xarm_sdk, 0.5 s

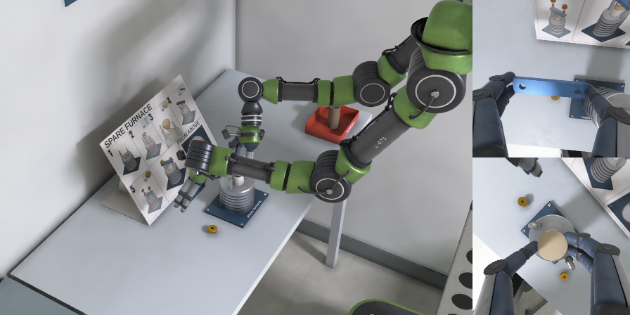R 606 102 161, 20 20 -96, 74 -67 2, 38, tips 0 -27 145, 12 28 146, -12 28 146. L 675 259 152, 32 2 -95, -4 -100 -4, 106, tips 0 60 146, 12 -63 147, -12 -63 147. Base. Camera -64 1462 1484, 34 -68 -65, -89 -45 1
right.set_servo_cartesian([606.1, 102.2, 160.9, 179.0, -16.7, 48.4])
right.set_gripper_position(253)
right.move_thumb(0.0, -26.8, 144.6)
right.move_index(11.5, 27.7, 146.1)
right.move_middle(-11.5, 28.0, 146.3)
left.set_servo_cartesian([674.6, 258.6, 152.2, -177.8, -18.9, -2.8])
left.set_gripper_position(713)
left.move_thumb(0.0, 60.3, 145.8)
left.move_index(11.5, -62.6, 146.6)
left.move_middle(-11.5, -62.6, 147.2)
base.move(0.0, 0.0, 0.0)

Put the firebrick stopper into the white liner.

right.set_servo_cartesian([605.4, 101.7, 146.1, 179.0, -16.7, 48.4])
right.set_gripper_position(149)
right.move_thumb(0.0, -13.0, 140.5)
right.move_index(11.5, 15.3, 143.1)
right.move_middle(-11.5, 14.6, 142.8)
left.set_servo_cartesian([674.7, 258.6, 152.5, -177.8, -18.9, -2.8])
left.set_gripper_position(613)
left.move_thumb(0.0, 34.2, 146.8)
left.move_index(11.5, -40.6, 148.6)
left.move_middle(-11.5, -40.6, 149.2)
base.move(-0.1, 0.2, 0.0)
